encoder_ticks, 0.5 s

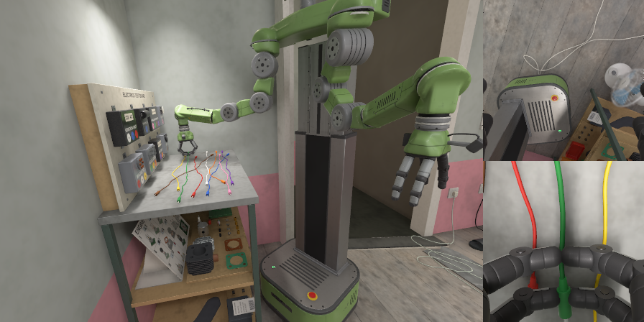R joints 57 9 56 34 45 -125 17, 349 -608 885, -1 4 -100, 86 -50 -3, 0, tips 19 -8 131, 18 6 132, -18 10 129, -18 -10 129. L joints 61 -40 83 72 114 155 -135, 240 478 951, 0 0 -100, 99 -14 0, 126, tips 18 74 147, 18 -74 147, -18 -74 147, -18 74 147. Torso joints 748. Base. Camera 876 598 1199, -58 -76 -28, -78 62 -7
2700,2146,2686,2431,2560,624,2241,0,19,-8,131,18,6,132,-18,10,129,-18,-10,129,2737,1592,2990,2871,3349,3808,517,126,18,74,147,18,-74,147,-18,-74,147,-18,74,147,748,0,0,2048

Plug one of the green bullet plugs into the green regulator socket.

2702,2152,2693,2419,2571,609,2249,0,18,11,115,18,-23,105,-18,-15,109,-18,16,109,2738,1592,2990,2871,3349,3808,517,126,18,74,147,18,-74,147,-18,-74,147,-18,74,147,748,0,0,2048
